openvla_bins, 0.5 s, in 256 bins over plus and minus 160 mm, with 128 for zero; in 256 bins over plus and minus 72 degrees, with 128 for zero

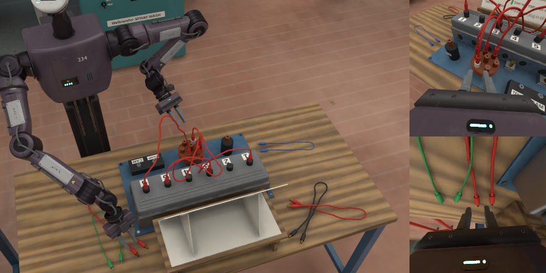R -283 404 1683, 35 84 42, 71 -53 47, 29. L -105 -66 1951, 55 83 6, -73 51 -45, 23. Base. Camera 1590, 1 -65 -76

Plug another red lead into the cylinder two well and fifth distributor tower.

130 149 147 128 128 127 68 128 128 128 128 128 128 52 128 128 128
